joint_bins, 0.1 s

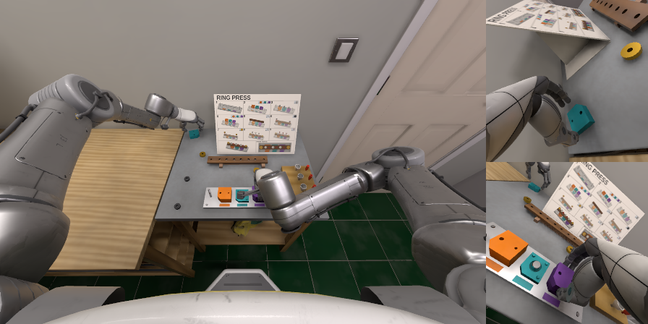R joints 58 41 -93 141 17 -101 111, 447 -64 56, 0 0 -100, 100 0 0, 43, tips 14 21 134, 26 80 135, 8 80 135, -11 47 60. L joints 87 39 -144 52 39 33 46, 838 272 44, 33 10 -94, -30 95 0, 61, tips 12 -12 134, 26 -89 135, 7 -89 135, -11 -43 71. Torso joints 713. Base. Head 0 50. Camera 134 0 607, 64 0 -77, 0 -100 0

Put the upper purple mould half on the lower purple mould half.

127 128 128 127 127 129 128 69 128 128 128 128 128 128 128 128 128 128 128 128 128 128 128 128 128 128 128 150 128 128 128 128 128 128 128 128 128 128 128 128 128 128 128 128 128 128
